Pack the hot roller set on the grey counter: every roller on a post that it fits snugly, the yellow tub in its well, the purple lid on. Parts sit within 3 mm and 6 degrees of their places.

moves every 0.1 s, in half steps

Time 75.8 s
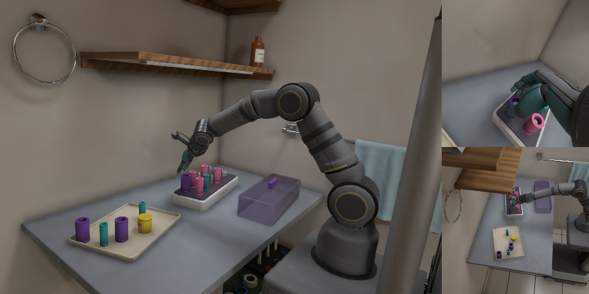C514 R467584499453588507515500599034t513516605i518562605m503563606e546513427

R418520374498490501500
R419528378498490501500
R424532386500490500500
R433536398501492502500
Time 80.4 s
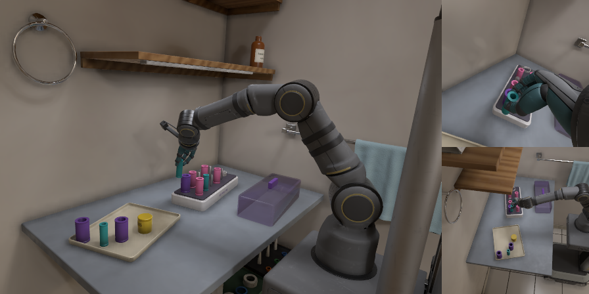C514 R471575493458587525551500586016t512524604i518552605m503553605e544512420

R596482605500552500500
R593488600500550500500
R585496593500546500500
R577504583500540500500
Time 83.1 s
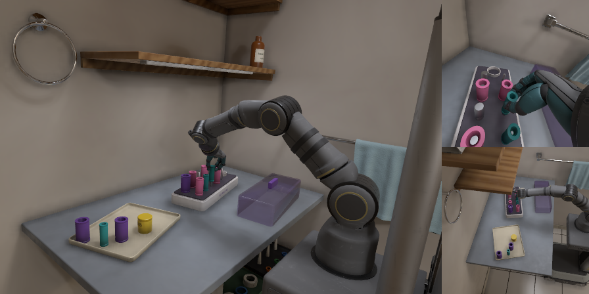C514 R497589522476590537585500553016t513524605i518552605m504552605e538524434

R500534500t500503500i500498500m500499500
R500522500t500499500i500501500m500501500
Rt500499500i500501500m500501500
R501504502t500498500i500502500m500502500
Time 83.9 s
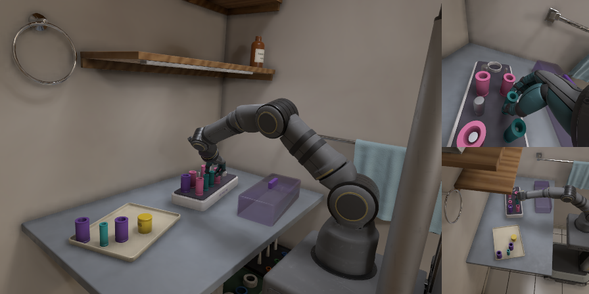C514 R497594522476590537585500553028t513519605i518559606m504559606e537525434

hold
R500488500
R498468496t500500499
R488448482500494500500t500496500i500504500m500504500
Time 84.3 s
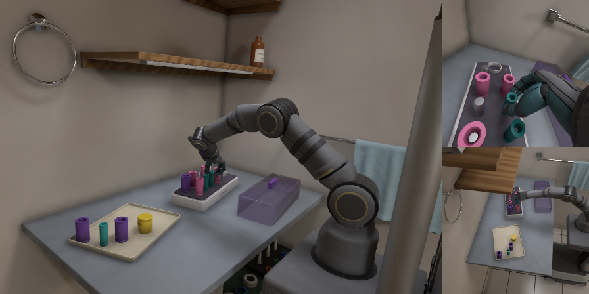C514 R497593522476590537585500553030t513518605i518560606m504560606e537525434

R471438455500484500500t500491500i500509500m500509500
R451440427501474502500t500492500
R436448403501466502500
R426462390501464502500
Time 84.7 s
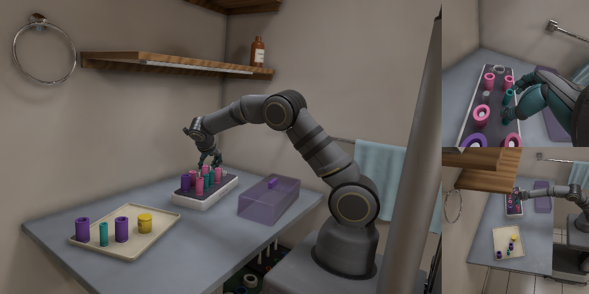C514 R490583512472589535578500563046t513510605i518568606m504568606e540518428

R421472384503460501500
R419484380501460502500
R419490380501458502500
R419496380501458502500
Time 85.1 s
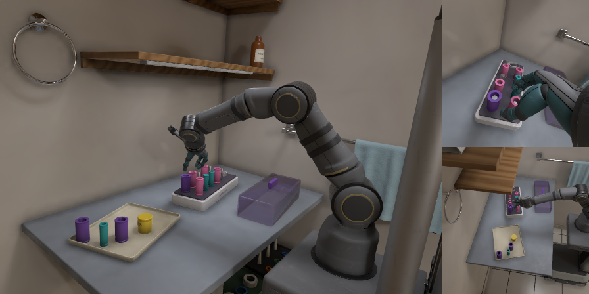C514 R477580493464589529562500578047t513510604i518569606m504569606e543513419

R419498380501458502500
R419502380502458504500
R419506380502458504500
R417512381502458504500
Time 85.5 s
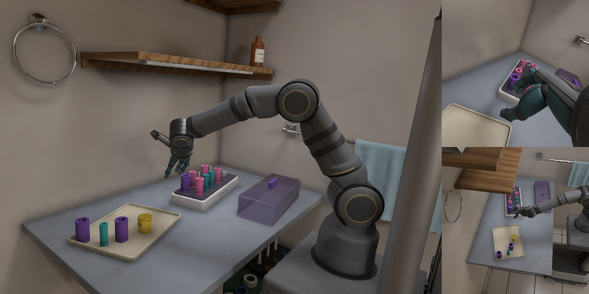C514 R464580474457588521543500590047t513510604i518569606m504569606e544512414

R417516381499458503500
R418522383499460503500
R421528384499460503500
R425534393499462503500e473520485
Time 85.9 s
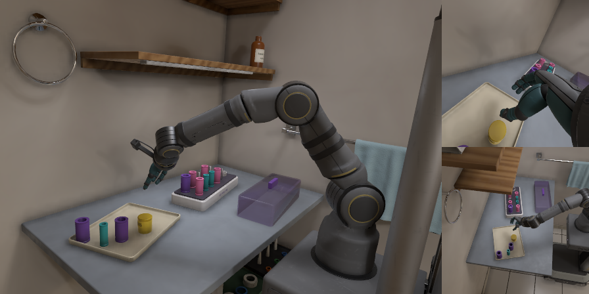C514 R451583454453587511521500598047t513510604i518569606m504569606e541513409

R431538403499464503500
R442542418499470503500
R454546432499476503500
R467548452501482502500
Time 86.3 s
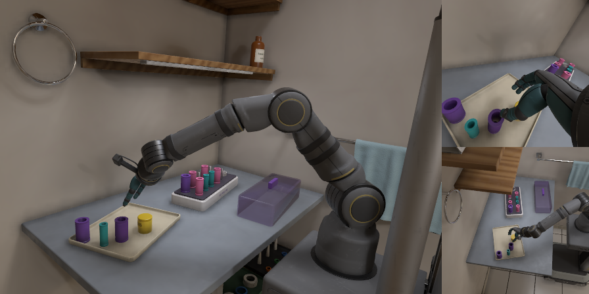C514 R440590440451587502504500600047t513510604i518569606m504569606e536517407

R478546469
R490534485
R494520494498498501500
R499508498498498501500
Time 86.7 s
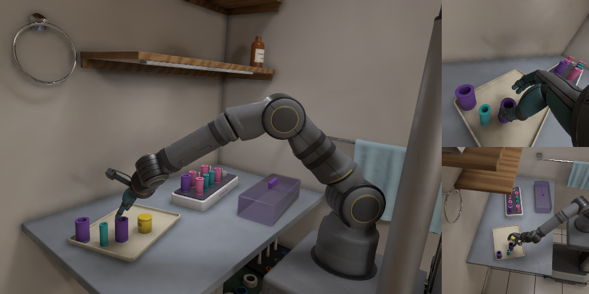C514 R438596435450587500499500600047t513510604i518569606m504569606e533520405

hold
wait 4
R502498504
hold
hold
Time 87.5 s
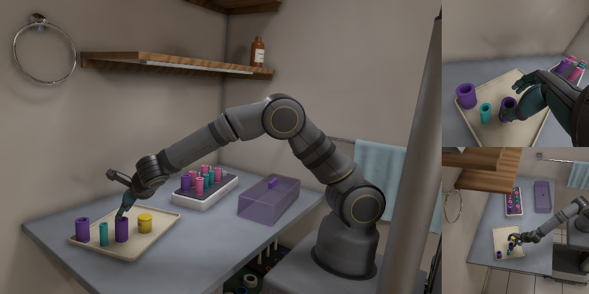C514 R438596435450587499499500600047t513510604i518569606m504569606e533520405

R502510504
R501524502t500503500i500497500m500497500
R501534502t500506500i500495500m500495500
R501538502m500495500
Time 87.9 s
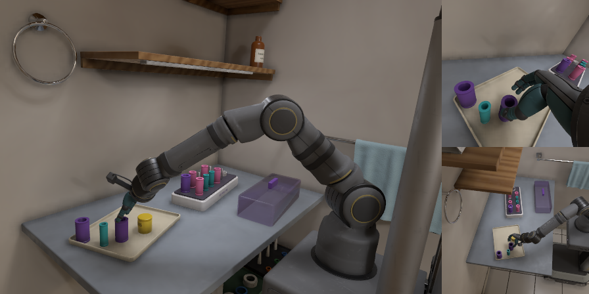C514 R438599435450587499498500600042t513512605i518567606m504566606e532521405

R501536502t500505500i500495500m500494500
R501532502t500504500i500494500m500494500
R501520502t500504500i500494500m500494500
Rt500499500m500499500
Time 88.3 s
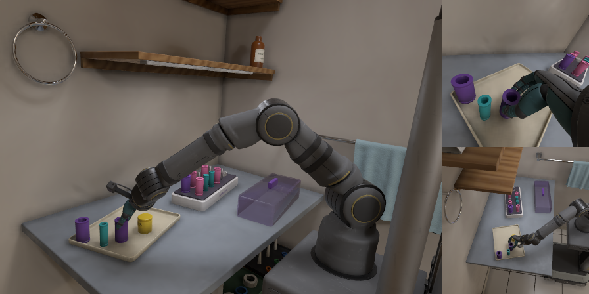C514 R437604435450587499498500600032t513516605i518561606m504560606e530523404

Rt500504499i500498499m500499499
Rt500509499i499496499m500498499
Rt500513498i499494499m500497499
Rt500511498
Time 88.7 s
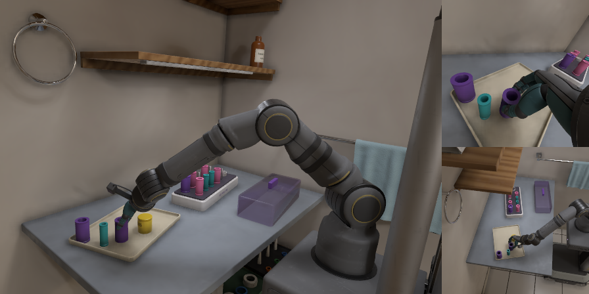C514 R438605435450587499498500600031t513517605i518560606m504560605e530524404

R501488502t500512498i500492498m500495499
R499468503
R505442513
R516416534
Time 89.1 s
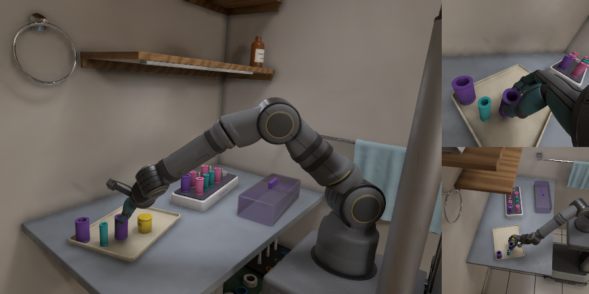C514 R438601436450587499499500600030t513517605i518559605m503559605e531522405

R531404561
R545406587500502500500
R555416609
R560430622
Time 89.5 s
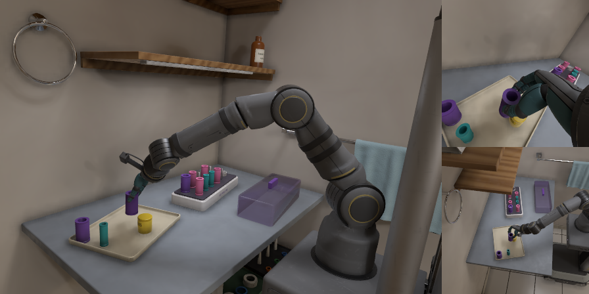C514 R443587447450587499499500600030t513517605i518559605m503559605e540514410

R564440629500502500500
R565448631500502500500
R567454632
R568460634500504500500
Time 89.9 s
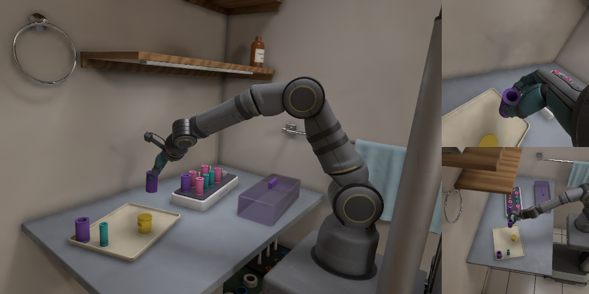C514 R453578467450587500500500600030t513517605i518559605m503559605e547510416

R568464634
R568468636
R568472636
R569474638500502500500
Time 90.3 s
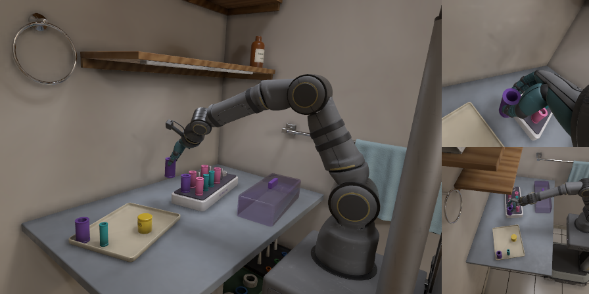C514 R464573489450587500501501600030t513517605i518559605m503559605e552508422

R569478638
R570482637502504499500
R570486637
R570488637
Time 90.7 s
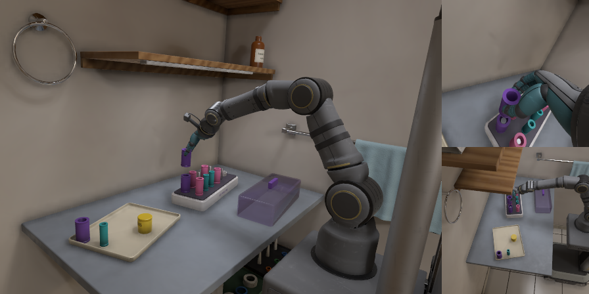C514 R475570510450587501503500600030t513517605i518559605m503559605e555510432

R570494637500502500500e524536581
R569498635
R566506630
R562512621501502502500
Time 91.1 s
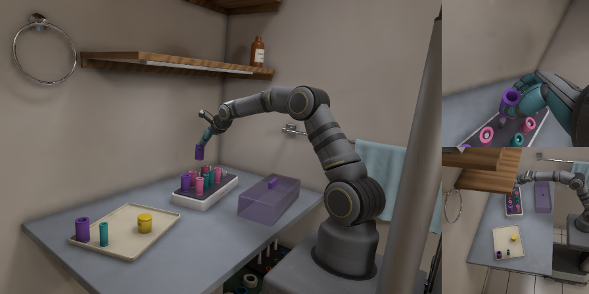C514 R485569532451587501504501600030t513517605i518559605m503559605e558517444

R553522605
R545528587
R534534566
R522538545
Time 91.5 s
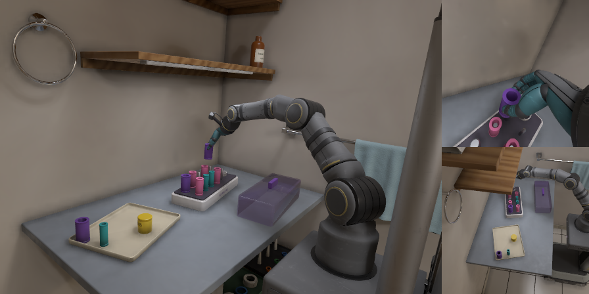C514 R493573547450587502504500600030t513517605i518559605m503559605e560525454

R513532525500502500500
R504520511
R502508504
hold
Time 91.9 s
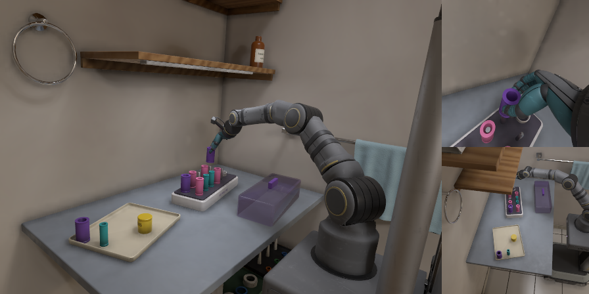C514 R494577550450587502505500600030t513517605i518559605m503559605e560528457

hold
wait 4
R499500498
hold
hold
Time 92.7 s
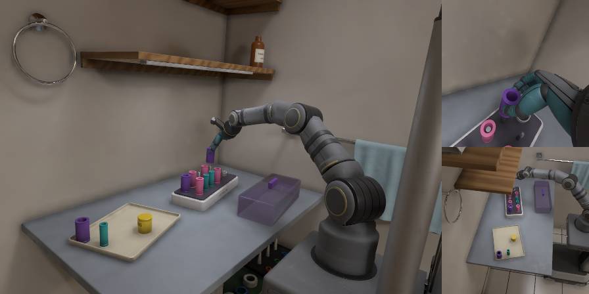C514 R494578550450587502505500600030t513517605i518559605m503559605e560528456

hold
R500510500499500498500
R501524502497500495500
R501538502
R499546503
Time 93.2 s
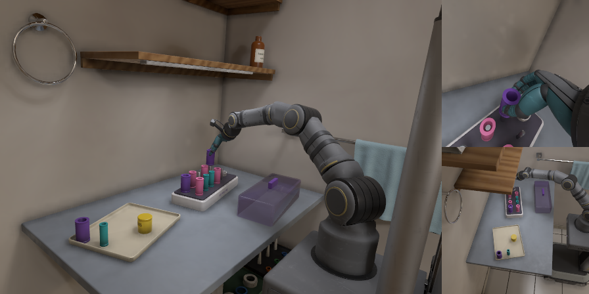C514 R494580550452588501505501600030t513517605i518559605m503559605e559529457

R500552500
R500558500
R500554500
R500548500t501509498i500495499m500497499
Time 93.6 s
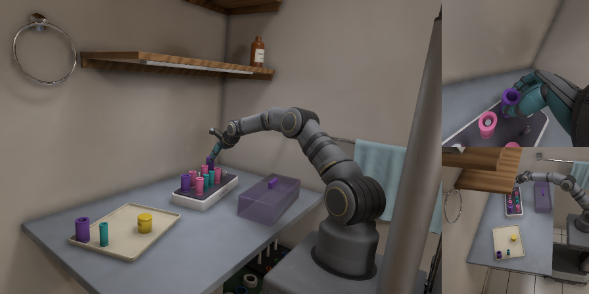C514 R494589550452588501505501600030t513517605i518559605m503559605e558532458

R500534500t500503500i500498500m500499500
R500520500t500499500i500501500m500501500
Rt500499500i500501500m500501500
Rt500499500i500502500m500502500
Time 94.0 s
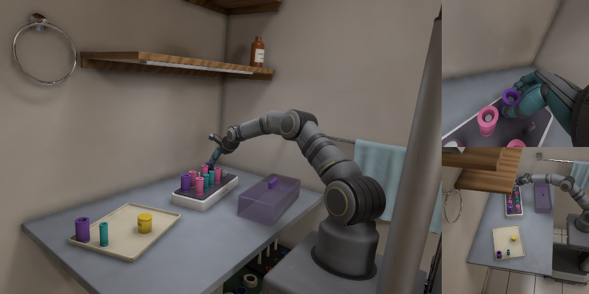C514 R494594550452588501505501600033t513515605i518561605m503560606e558533459

Rt500498500i500502500m500503500
Rt500495500i500505500m500507500
Rt500496500i500505500
Rt500498500
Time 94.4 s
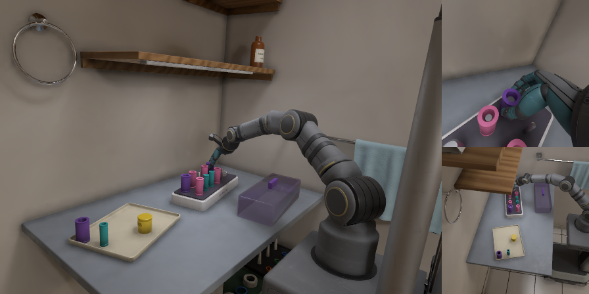C514 R494594550452588501505501600042t513511605i518565605m503566606e558533459

hold
R499488498
R498466496
R488446482500498500500t500498500i500502500m500502500
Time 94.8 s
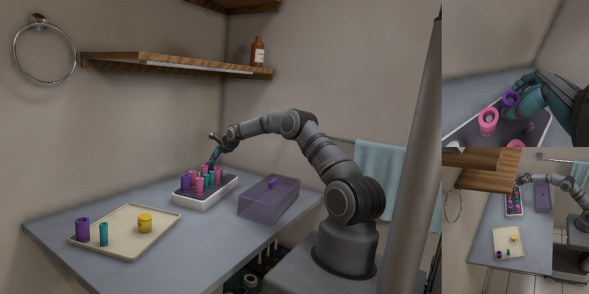C514 R494591550452588501505501600044t513511605i518567605m503568606e558532459

R469430455500496500500
R450434425500494500500
R433444402501492502500
R423460387501490502500
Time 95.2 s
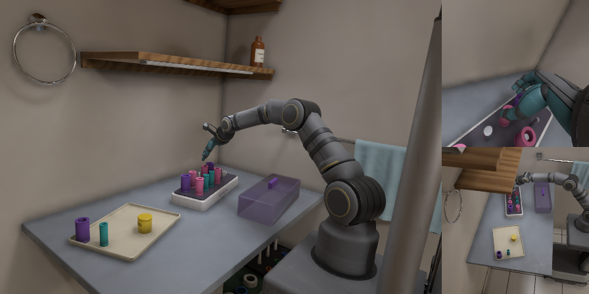C514 R486581539452588500502501600047t513509605i518568605m503569606e556525452

R417472381501490502500
R415482378499490503500
R415488378499490503500e476468440
R415494378499490503500e477474444
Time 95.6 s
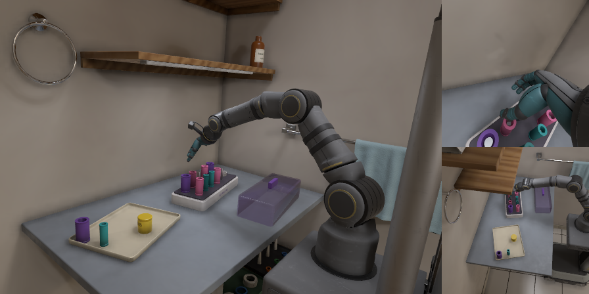C514 R473578519451587498496501600047t513509605i518568605m503569606e552518441

R415498378498490501500
R414502376500490500500
R414506376500490500500
R416508375501490502500
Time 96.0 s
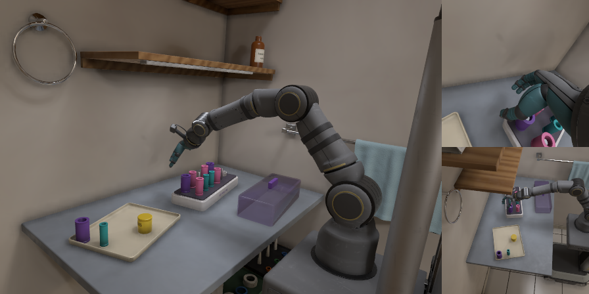C514 R459579499451587495491501600047t513509605i518568605m503569606e548515432

R415510378499490503500
R415512378499490503500
R415514378499490503500
R415516378499490503500
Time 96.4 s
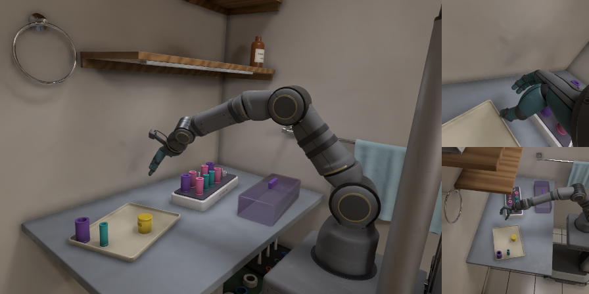C514 R445581480450586492486501599047t513509605i518568605m503569606e542516424

R417518377501490502500
R415520378499490503500
R416524380501490502500
R416526380499490503500
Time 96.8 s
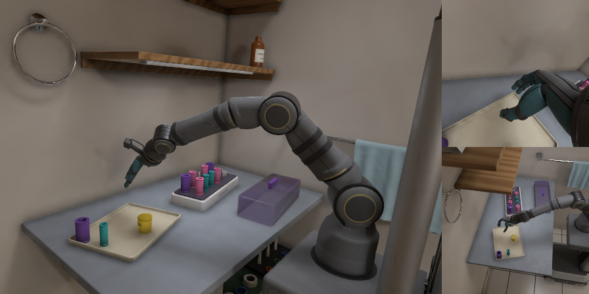C514 R432584460449586490480500598047t513509605i518568605m503569606e535520417

R420530382499490503500e454546466
R423530387499490503500
R430532397499492503500
R438532411501492502500
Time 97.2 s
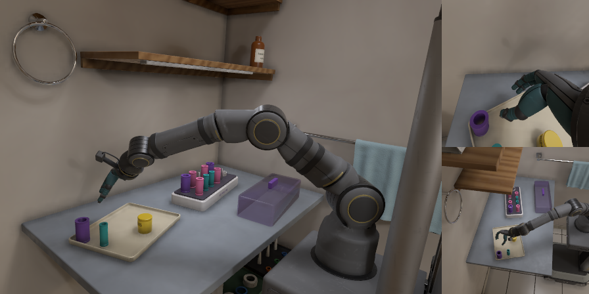C514 R419589442449585487476500597047t513509605i518568605m503569606e527527411

R447534424
R458532441501496502500
R470532457499496503500
R484526475
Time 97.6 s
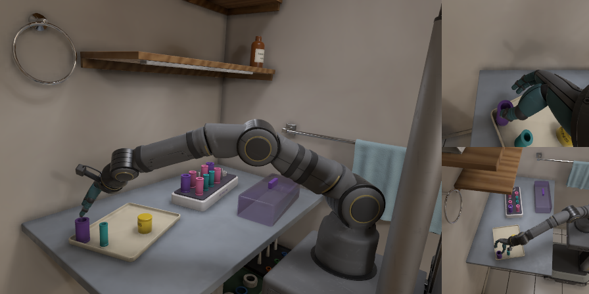C514 R413595432449585486473500596047t513509605i518568605m503569606e522536407

R493518488
hold
R500502500
hold
hold
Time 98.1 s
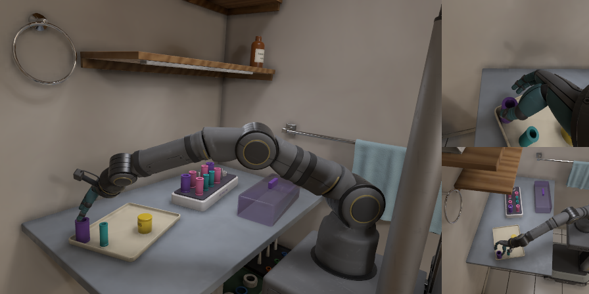C514 R412596431449584485472500596047t513509605i518568605m503569606e521537407

hold
hold
R502498504
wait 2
R502508504
R504520503t500503500i500497500m500497500
R504532503t500505500i500495500m500495500
R501536502m500495500
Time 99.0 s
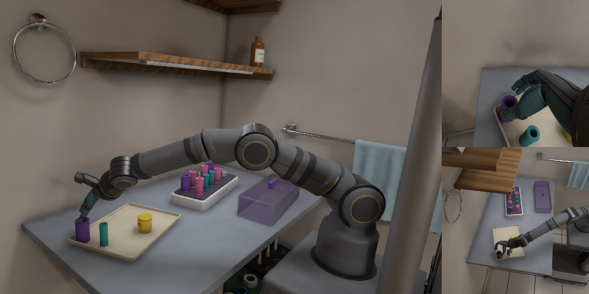C514 R412599431449585485472500596043t513511605i518566605m503567606e521538406

R501536502t500504500i500495500m500494500
R501532502t500504500i500495500m500494500
R501520502t500505500i500495500m500494500
Rt500505500i500494500m500494500
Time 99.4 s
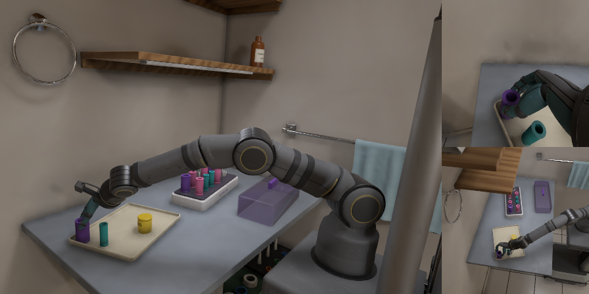C514 R412604431449584485473500596033t513516605i518561606m503560606e520541406

Rt500502500i499499500m500499500
Rt500506499i499497499m500499499
Rt500511497i499495498m500498498
Rt500512497i500493498m500497498
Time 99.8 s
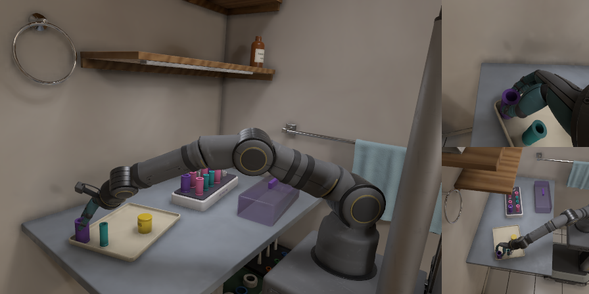C514 R412604431448584485472500596031t513517605i518560605m503559605e520541406

R501492502m500496499
R501474502t500511498i500492498
R508456510500504500500
R520442523500510500500
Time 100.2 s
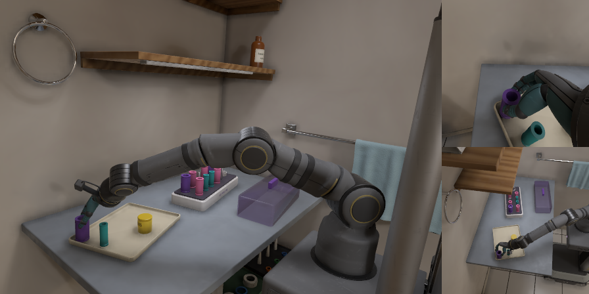C514 R412602431449585486473500596030t512517604i518559605m503559605e520540406

R537438546500520500500
R554438571500528500500
R569440590500536500500
R578442601499542498500
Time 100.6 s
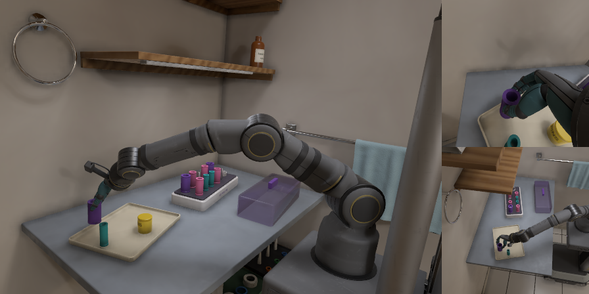C514 R419592441447584492485500599030t512517604i518559605m503559605e524531407

R584446607500546500500
R584450609500546500500
R585456611500546500500
R585458611499546498500e522474524
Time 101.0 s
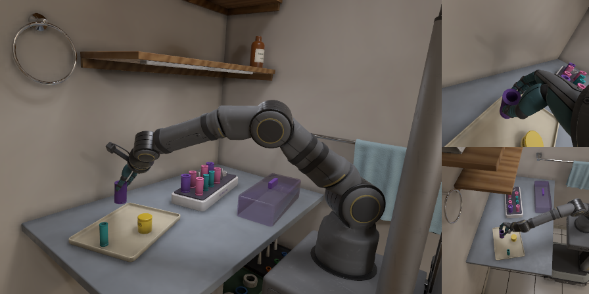C514 R432584458447584505510500599030t512517604i518559605m503559605e529524408

R585460611499548498500e519480526
R585460611500548500500e515484528
R585464611502548499500
R585466613502548499500
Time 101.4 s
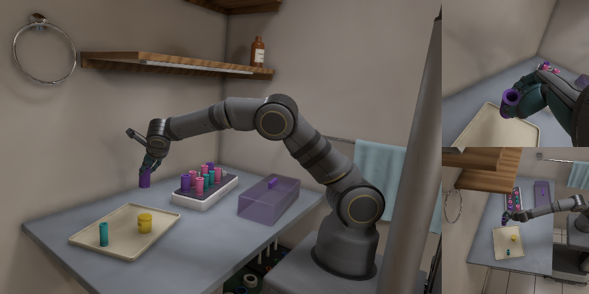C514 R446578476450584519536500593030t512517604i518559605m503559605e532521412

R584468612500546500500
R585470613500548500500
R586474612500548500500
R585476613502548499500
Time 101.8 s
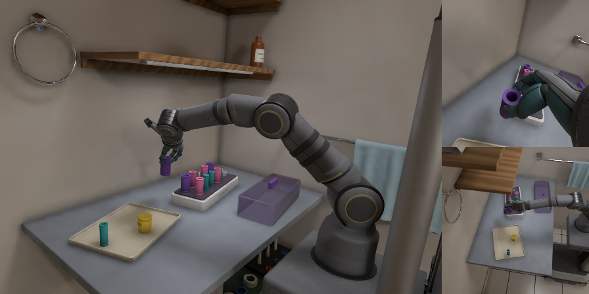C514 R459573494457585531559500581030t512517604i518559605m503559605e533522418

R585480613500548500500
R584486612500546500500
R579492607500544500500
R574500598500540500500
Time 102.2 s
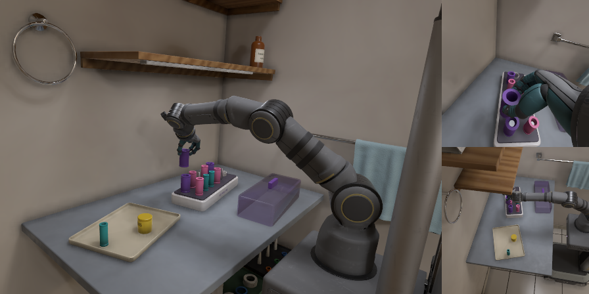C514 R472571512466585541577500563030t512517604i518559605m503559605e531527426

R565510585502536499500
R555518572500530500500
R541526555502524499500
R527532537500516500500
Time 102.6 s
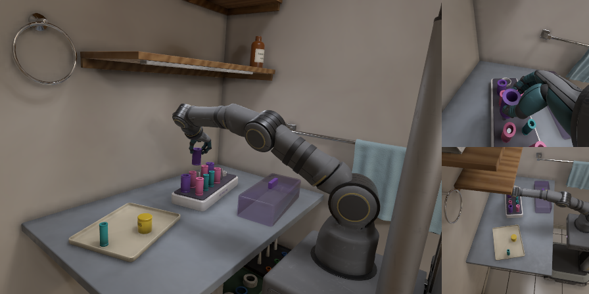C514 R482573525474585547587500548030t512517604i518559605m503559605e530535435

R516528521
R508518510
hold
R501502502
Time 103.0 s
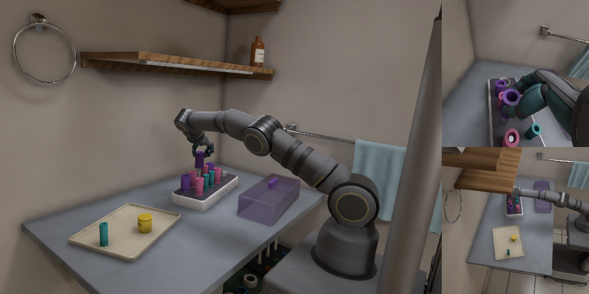C514 R484577528476585548589500545030t512517604i518559605m503559605e530537437

hold
Rt502512498i499493499m500495499
R501502502
R501512502496500500500
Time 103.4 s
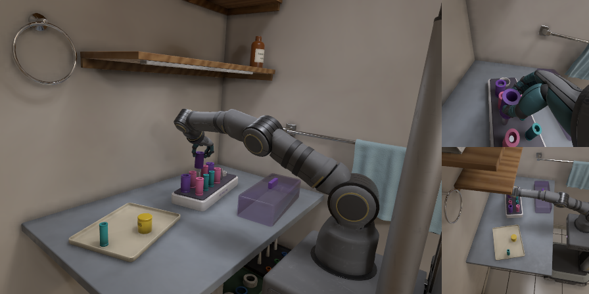C514 R484577528476585548589500545030t513517604i517560605m503559605e530538437

R502526504491500500500
R502538504
R501546502
R501552502
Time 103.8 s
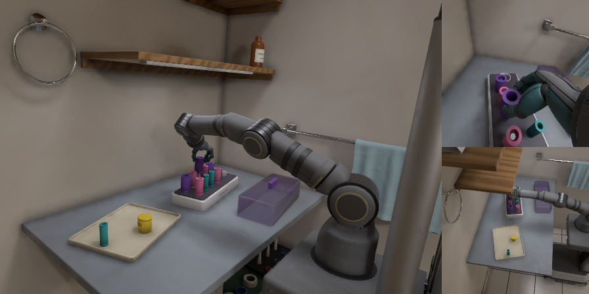C514 R484583528476586544589501545030t513517604i517560605m503559605e529540439

R502558499
R502556499
R500548500t500509499i500494499m501497499
R500532500t500503500i500498500m500499500
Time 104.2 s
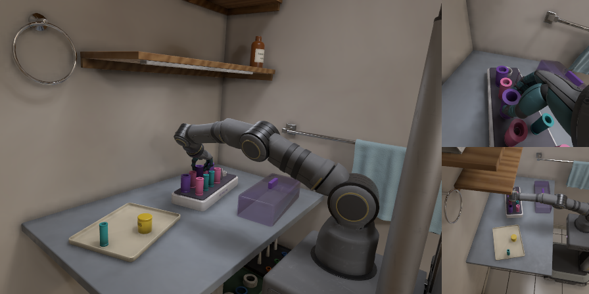C514 R484592528476586545589501545030t513517605i517560605m503559605e528542438

R501520502t500499500i500501500m500501500
R501510502i500502500m500501500
Rt501499500i500502500m500502500
Rt501498500i500503500m500503500
